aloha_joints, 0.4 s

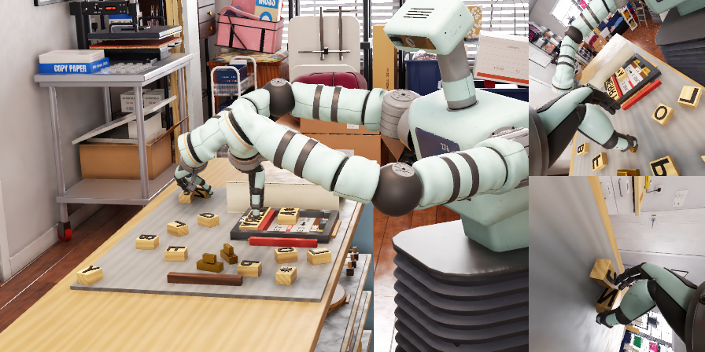R joints 102 62 -94 77 119 -143 130, 575 -412 30, -55 -38 -75, 56 -83 0, 54, tips 13 6 105, 18 73 106, 3 73 105. L joints 95 40 -44 66 150 -119 -21, 580 75 122, 0 1 -100, 36 93 0, 53, tips 13 -6 105, 18 -72 105, 4 -72 105. Torso joints 146. Base. Camera 1063 1618 617, -30 -92 -26, -95 32 -3
[1.654, 0.704, -0.776, 1.143, 2.619, -2.071, -0.359, 0.66, 0.013, -0.006, 0.105, 0.018, -0.072, 0.105, 0.004, -0.072, 0.105, 1.775, 1.079, -1.636, 1.341, 2.081, -2.499, 2.265, 0.67, 0.013, 0.006, 0.105, 0.018, 0.073, 0.106, 0.003, 0.073, 0.105, 0.146, 0.000, 0.000, 0.000]

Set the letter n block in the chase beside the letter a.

[1.654, 0.704, -0.776, 1.143, 2.619, -2.071, -0.359, 0.66, 0.013, -0.006, 0.105, 0.018, -0.072, 0.105, 0.004, -0.073, 0.105, 1.775, 1.083, -1.637, 1.347, 2.081, -2.498, 2.266, 0.60, 0.013, 0.010, 0.105, 0.018, 0.071, 0.106, 0.003, 0.069, 0.105, 0.146, 0.000, 0.000, 0.000]
